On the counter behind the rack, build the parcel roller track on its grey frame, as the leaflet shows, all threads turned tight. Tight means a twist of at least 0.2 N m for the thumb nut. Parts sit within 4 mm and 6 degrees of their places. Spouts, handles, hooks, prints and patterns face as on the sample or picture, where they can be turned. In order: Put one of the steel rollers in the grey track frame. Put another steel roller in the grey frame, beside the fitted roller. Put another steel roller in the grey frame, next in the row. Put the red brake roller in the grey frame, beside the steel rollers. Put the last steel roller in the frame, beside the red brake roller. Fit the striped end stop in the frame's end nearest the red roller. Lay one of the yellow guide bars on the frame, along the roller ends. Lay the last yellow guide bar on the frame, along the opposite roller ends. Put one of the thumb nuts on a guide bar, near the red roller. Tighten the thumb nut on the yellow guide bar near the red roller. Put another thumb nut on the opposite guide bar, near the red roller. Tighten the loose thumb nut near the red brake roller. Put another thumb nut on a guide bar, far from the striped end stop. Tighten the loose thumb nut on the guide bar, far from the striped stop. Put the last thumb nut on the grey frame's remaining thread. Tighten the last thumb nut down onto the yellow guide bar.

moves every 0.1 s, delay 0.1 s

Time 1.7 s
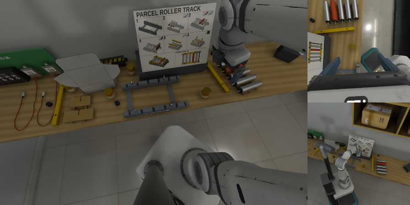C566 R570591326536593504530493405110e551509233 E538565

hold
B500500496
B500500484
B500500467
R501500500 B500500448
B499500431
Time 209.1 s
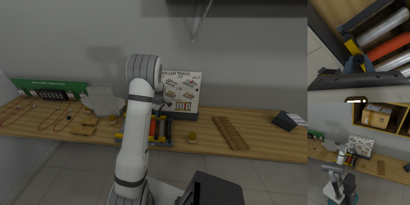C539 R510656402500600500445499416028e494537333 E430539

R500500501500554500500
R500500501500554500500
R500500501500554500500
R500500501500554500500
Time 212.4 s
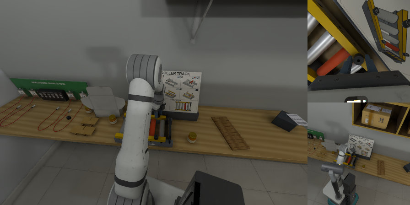C539 R510656403500600499558501582037e494537333 E430539

R500499500500448500500
R500500500500448500500
R500500500500449500500
R500500500500449500500
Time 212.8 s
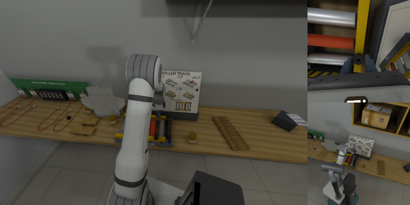C539 R510656403500600500483500599037e494537333 E430539

R500500500500448500500
R500500500500448500500
R500500500500448500500
R500499500500448500500
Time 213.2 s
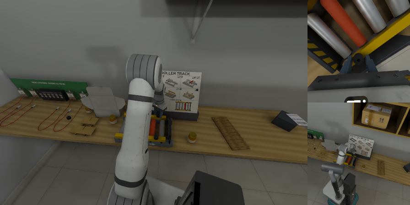C539 R510656403500600500419500558037e494537333 E430539

R500499500500452499500
R500500500500470499500
hold
hold
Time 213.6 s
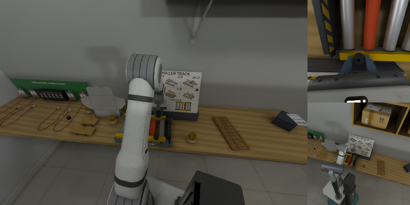C539 R510656403500600500400500497037e493537333 E430539

R500499500500500500500
hold
R500500500
R500500500500500500487
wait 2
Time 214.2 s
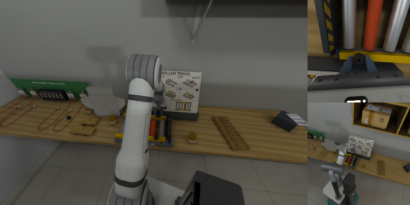C539 R510656403500600500400500496037e493537333 E430539

hold
hold
hold
R500500500500504500495
R500500500500522500500
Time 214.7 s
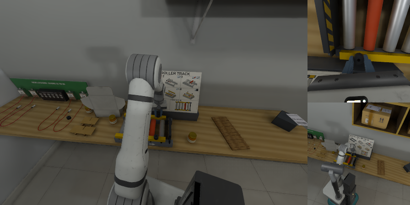C539 R510656403500600500400500495028e493537332 E430539

R500500500500541500500
R500500500500550501500
R500500500500552501500
R500500500500552501500
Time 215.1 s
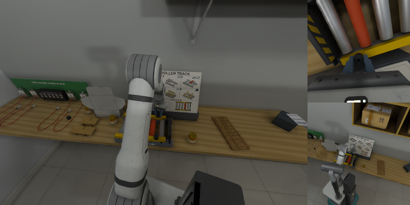C539 R510656403500600500411500545028e493537333 E430539

R499500500500552501500
R499500500501552501500
R499500500501552500500
R499500500501552500500
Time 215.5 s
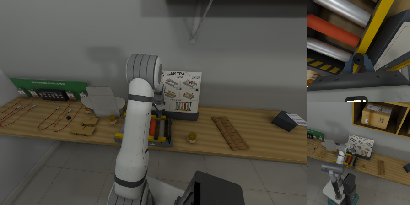C539 R510656403500600499469501595028e493537333 E430539

R499500500501552500500
R499500500501552500500
R499500501501548500500
R499500501501531500500
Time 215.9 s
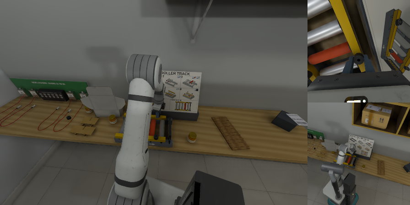C539 R510656402500600499545501589029e493537333 E430539

hold
hold
hold
R501500500500516500500
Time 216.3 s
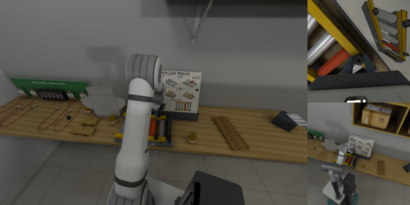C539 R510656403500600500566500575029e493537333 E430539

R501500500500528500500
R500500500500522500500
hold
hold
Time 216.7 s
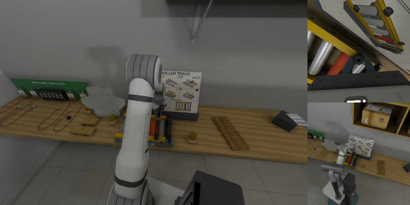C539 R510656403500600499583500555029e494537333 E430539

hold
R500500500500500500516
hold
hold
hold
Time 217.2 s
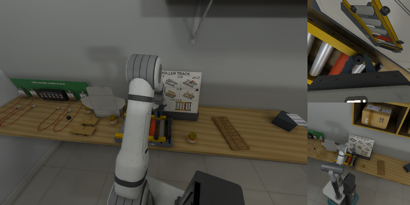C539 R510656403500600499584500554036e494537333 E430539

hold
hold
R500497500
R500491500
R500482499
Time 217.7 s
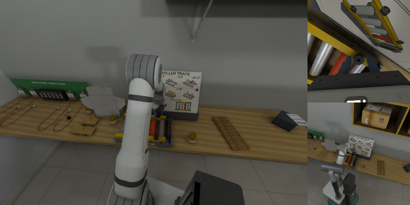C539 R510656402500600499584500554045e493537332 E430539

R499472498
R494470490500498500500
R485473477501495500500
R478480467500493500500
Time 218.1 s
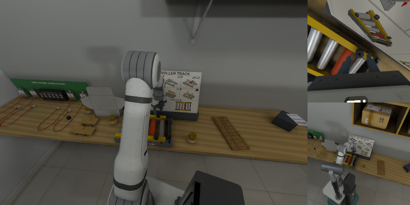C539 R509645401500600499583500555045e492533326 E430539

R475487462500492500500
R475493463500492500500
R477495465499492500500
R482495472499493500500
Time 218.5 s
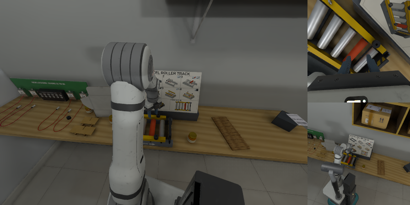C539 R498639385500600500577499564045e486524310 E430539

R487496480500496501500
R492498487500497501500
R495499493
R497500497
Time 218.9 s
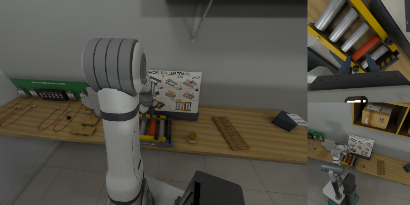C539 R492637376500600500571500570045e484521302 E430539

R499500499499500500500
hold
hold
hold
